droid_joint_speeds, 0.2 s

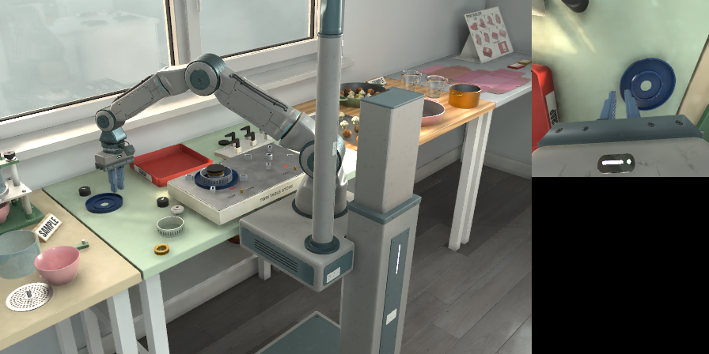R joints -32 52 -2 70 6 57 18, 602 348 38, -2 7 -100, -17 98 7, 15. Torso joints 481. Base. Camera -801 1013 795, 66 -61 -44, -69 -73 -1

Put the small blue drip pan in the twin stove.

[-0.01, 0.06, 0.01, 0.03, 0.00, -0.10, 0.00, 0.86, 0.000, 0.000, 0.000, 0.00]
